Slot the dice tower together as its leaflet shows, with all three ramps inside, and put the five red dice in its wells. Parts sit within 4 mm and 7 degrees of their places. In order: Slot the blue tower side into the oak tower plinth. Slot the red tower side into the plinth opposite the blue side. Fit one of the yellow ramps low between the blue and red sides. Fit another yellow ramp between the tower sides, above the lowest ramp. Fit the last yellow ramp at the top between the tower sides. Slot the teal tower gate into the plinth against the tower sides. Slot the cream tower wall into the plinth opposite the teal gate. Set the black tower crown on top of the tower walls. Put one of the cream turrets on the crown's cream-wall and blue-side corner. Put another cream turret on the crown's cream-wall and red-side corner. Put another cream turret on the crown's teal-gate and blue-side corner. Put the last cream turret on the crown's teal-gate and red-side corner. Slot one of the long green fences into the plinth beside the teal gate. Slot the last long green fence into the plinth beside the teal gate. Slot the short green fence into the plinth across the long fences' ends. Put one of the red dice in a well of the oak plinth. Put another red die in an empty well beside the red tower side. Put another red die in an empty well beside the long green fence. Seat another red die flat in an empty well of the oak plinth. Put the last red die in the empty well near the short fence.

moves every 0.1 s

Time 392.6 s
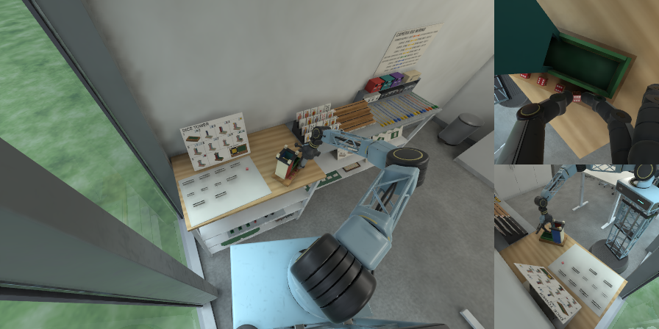C553 R587758444476597494533514593013t500482676i530622660m500518678r470624657e639639350

Rt500506498i500494505r500493506
Ri500494505r500492506
Ri500496503r500492506
Rm500492497r500492506
Ri500498501r500492505
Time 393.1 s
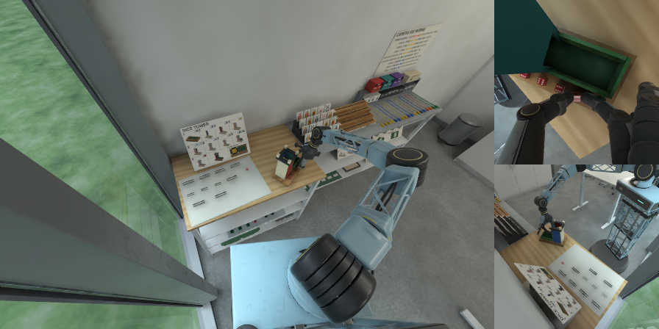C553 R587758444476597494533514593011t500483676i530612667m500517678r470612667e639639350

Ri500498501r500492505
Ri500497502r500493504
Ri500495503r500493504
hold
hold
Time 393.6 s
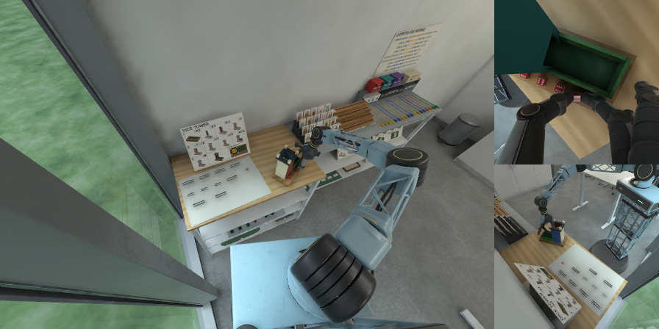C553 R587758444476597494533514593011t500482676i530606671m500517678r470601673e639639350

Ri500497502r500498501
hold
R500499500
R500498500
R500496500
R500495500
R500493500
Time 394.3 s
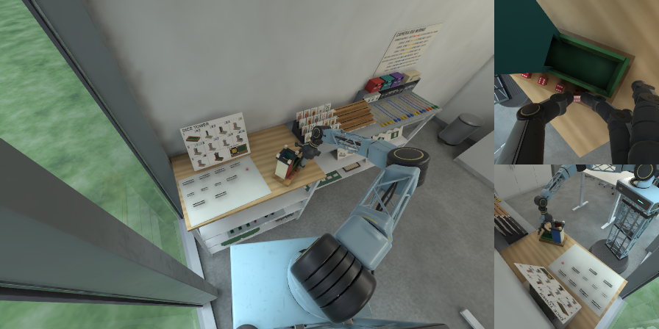C553 R587756444476597494533514593011t500482676i530604672m500517678r470600674e639638350

R500491500
R500490500
R500490500
R500493500
R500495500500500501500
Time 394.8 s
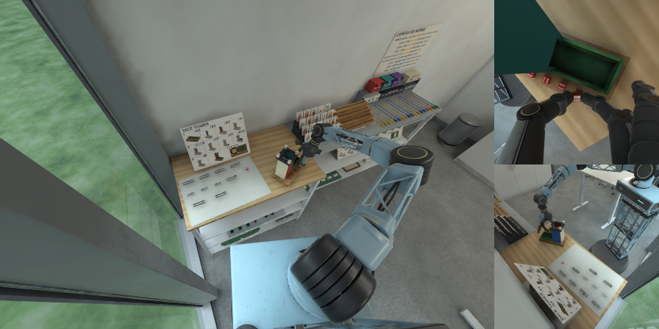C553 R588752444476597494533514593011t500482676i530604672m500517678r470600674e640636350

hold
hold
hold
hold
hold
R500501499501506498500
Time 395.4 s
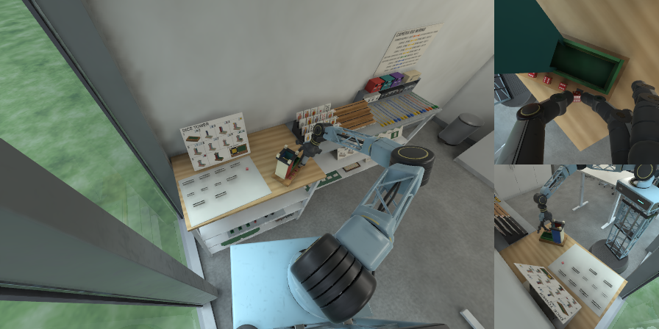C553 R587752444475597494533514593011t500482676i530604672m500517678r470600674e640636349

R499503499501512495500
R499504499502515494500
R499505500502514494500
R500507500502514495500
R499507500502512496500
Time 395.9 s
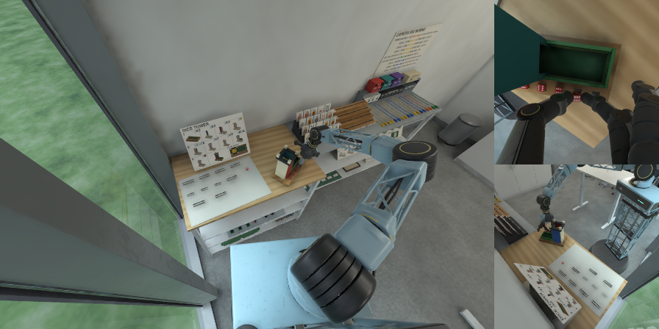C553 R587755444484599502557508582011t500482676i530604672m500517678r470600674e640630350

R500507500502508497500
R500504501
R500503500
hold
hold
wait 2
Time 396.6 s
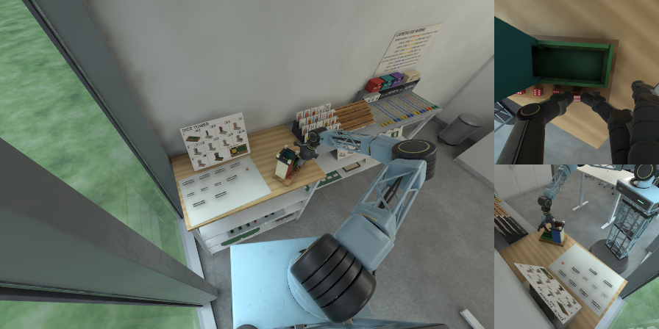C553 R587756444486599504560505580011t500482676i530604672m500517678r470600674e640629351

R500502500
R500503500
R500503500
hold
R501500500
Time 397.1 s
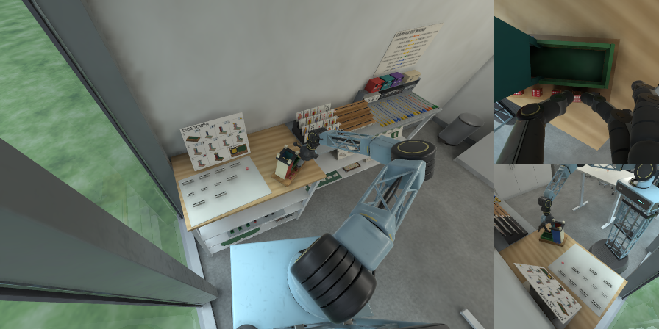C553 R588757444486599504560505580011t500482676i530604672m500517678r470600674e639630351

R502500501
hold
hold
hold
R500501500
R500502500
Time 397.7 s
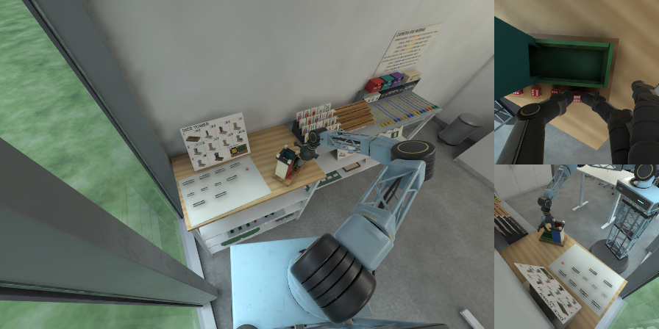C553 R588758444486599504560506580011t500482676i530604672m500517678r470600674e639630351

hold
hold
hold
R500501500
hold
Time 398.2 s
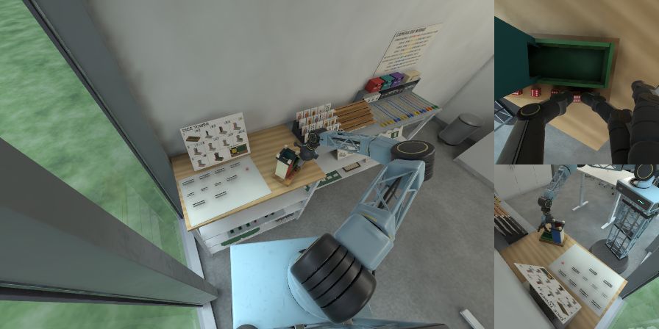C553 R588758444486599504560506580011t500482676i530604672m500517678r470600674e639631351

hold
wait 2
Rt500502499m500496499
Rt500499500m500499500
Rm500501500
hold
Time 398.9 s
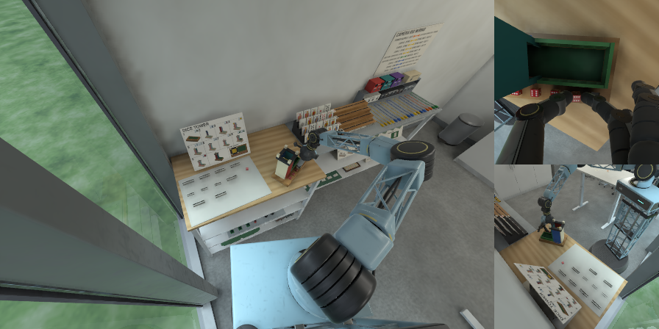C553 R588758444486599504560505580014t500481676i530604672m500518678r470600674e639631351

Rt500499500m500501500
Rm500502500
Rt500497500m500504500
hold
R500500500m500504500
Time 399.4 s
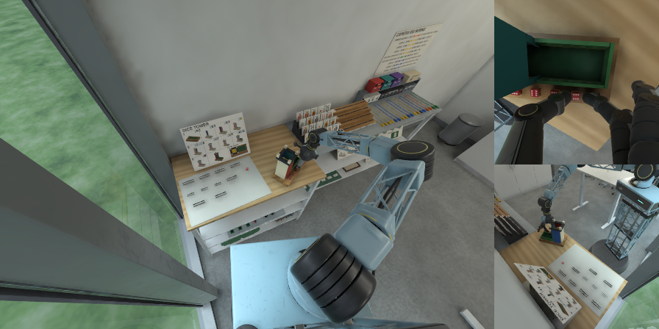C553 R588758444486599504560505580019t500478676i530604672m500521678r470600674e639631351

hold
R501497500
R502490500
R503485500t500499500i500506496m500499500r500507496
R502484500i500513491m500498500r500515491
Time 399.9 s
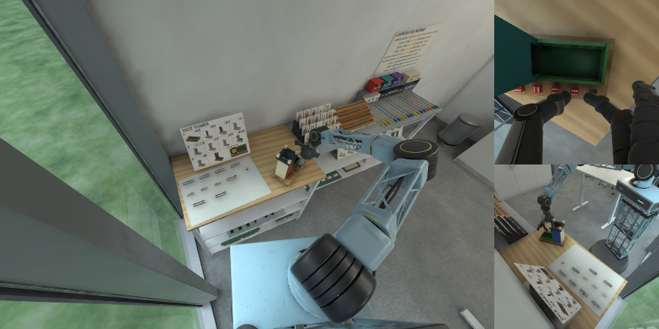C553 R589754444486599504560505580022t500478676i530607671m500523678r470603672e640629350

R501489500i500513491r500518488
Ri500513490r500515490
Ri500509492r500511492
Ri500507494
Rr500503497
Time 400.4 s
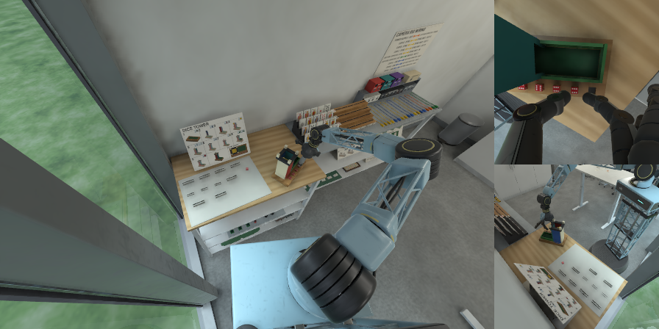C553 R589752444486599504560505580021t500477676i530623658m500521678r470623659e640627350

R500498501t500498499m500501500r500502498
R498493505t500495499m500505500r500503497
R495488511t500491500m500508500r500504496
R487487522499502499500t500492500m500508500
R480490532499504499500r500504496
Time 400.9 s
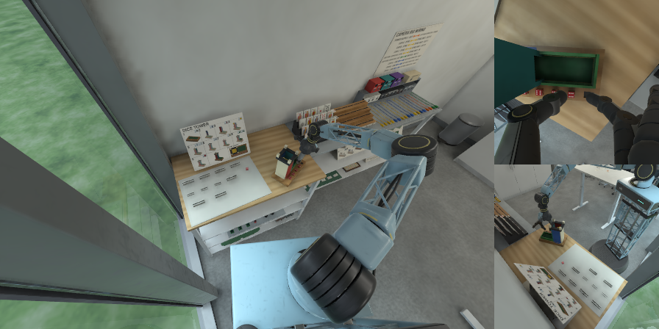C553 R586748451487599503562506578036t500469676i530624657m500529678r470622660e638626353

R470495542500508498500t500497500r500503497
R463499546500513497500
R453502543500516496500
R447506536499517495500
R441509519499517495500
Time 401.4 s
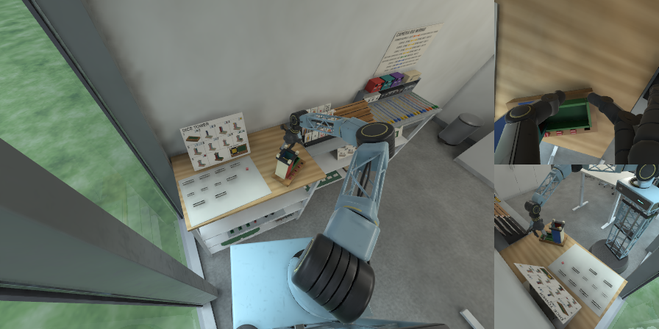C553 R565749470493600503579503561039t500468676i530624657m500530678r470621660e616629371

R439509502499517495500r500503497
R439508485500516496500
R441506475500515496500
R442506469499514497500r500503497
R443505467498514497500
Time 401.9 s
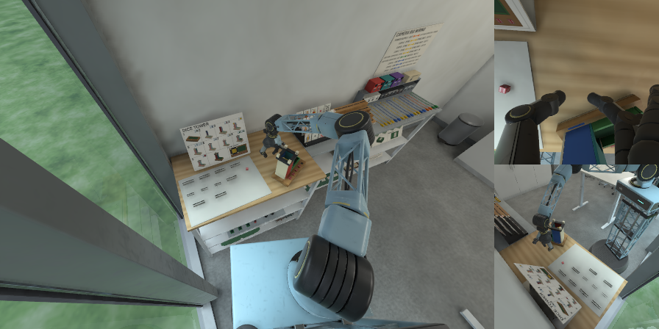C553 R535752461500600503593499538039t500468676i530624657m500530678r470619662e598624381

R444506466497514498500r500503497
R445505468498514498500r500503497
R447504471498513498500r500503497
R449504473497512498500r500503497
R456504479497511498500r500503497
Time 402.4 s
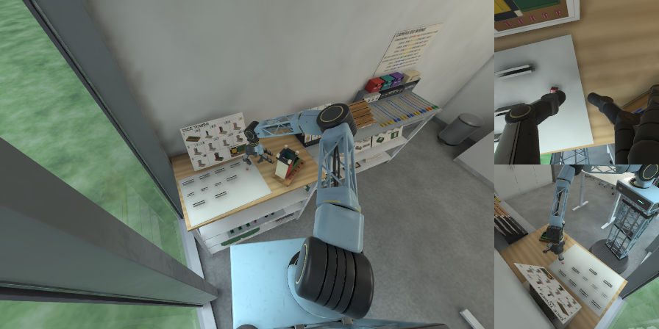C553 R509755446505600498599496515039t500468676i530624657m500530678r470616664e582621387

R464504484498510498500
R475504490498508499500r500505496
R484503493498506500500r500506495
R493502497
R497500499500501500500r500505496
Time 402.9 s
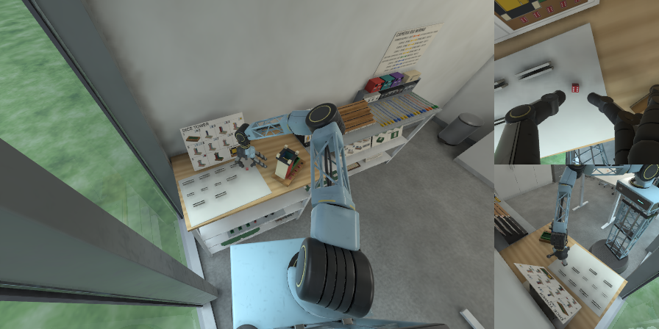C553 R499757442506600495600494505039t500468676i530624657m500530678r470618663e573622389

Rr500505496
Rr500505496
Rr500503497
R501500501
Rr500502498
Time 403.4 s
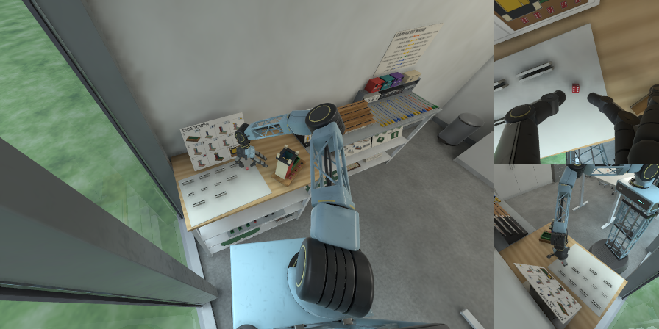C553 R499757442506600495600494505039t500468676i530624657m500530678r470624658e572622389

hold
hold
R500505500500501500500t500503500m500497500
R500511500t500507500m500493500
R500515500t500510500m500490500
R500515500t500512500m500489500
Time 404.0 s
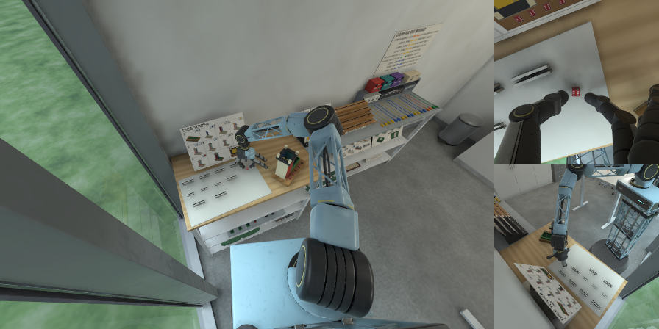C553 R499761442506600495600494504025t500474676i530624657m500523678r470625657e572625389

R500512500t500501500m500498500
R500508500t500504499i500496504m500494498r500496504
R500503500t500502500i500500499m500498500r500501500
Rt500505500i500501499m500496500
R500500500m500497501
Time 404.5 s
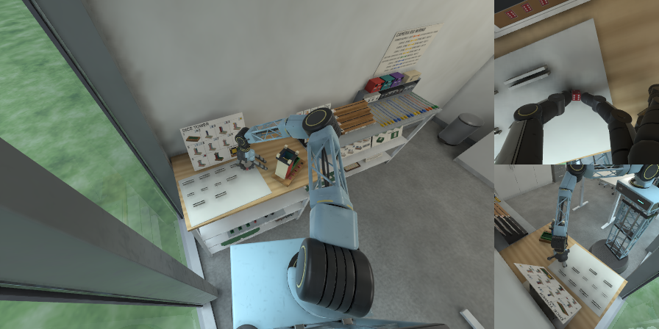C553 R499764442506600495600494504014t500480676i530624657m500517678r470624658e571627389

Rt500501500i500501500m500498500r500500499
Rt500502499i500494505m500495498r500497503
Ri500493506r500495505
Rt500504499i500493506m500494498r500495504
Ri500498502r500495504
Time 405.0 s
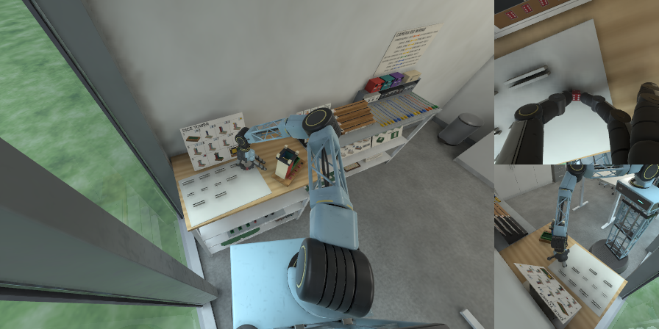C553 R499764442506600495600494504012t500480676i530615665m500516678r470616664e571627389

Ri500499500r500496503
Rt500504499i500499500
R500498500i500499501
R500496500i500494504
R500492500
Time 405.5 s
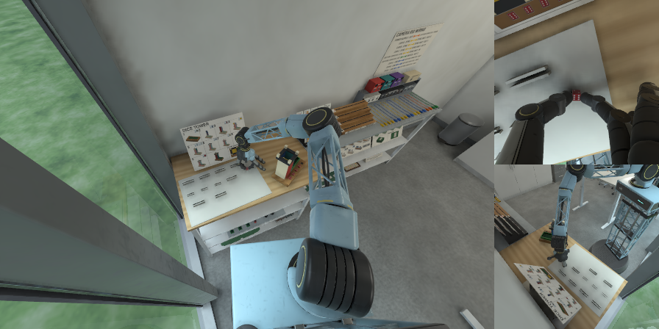C553 R499763442506600495600494504012t500481676i530611668m500516678r470611668e571627389

R500488500i500499500
R500485500
R500486500
R500491500
R501495500
